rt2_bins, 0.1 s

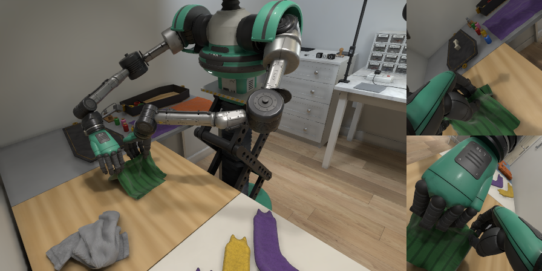R 548 -62 850, 0 2 -100, 3 100 2, 0, tips 16 45 121, 21 59 125, 4 60 124, -13 58 121, -28 59 109. L 446 -54 850, 0 -2 -100, 0 100 -2, 0, tips 16 -44 122, 21 -59 124, 4 -58 124, -12 -56 122, -28 -57 109. Base. Camera 772 616 1330, -59 -63 -50, -71 70 -5

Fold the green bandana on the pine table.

0 128 124 133 128 128 128 255 128 128 128 128 128 128 128 128 128 128 128 128 128 128 128 128 124 133 128 128 128 254 128 128 128 128 128 128 128 128 128 128 128 128 128 128 128 128 128 128
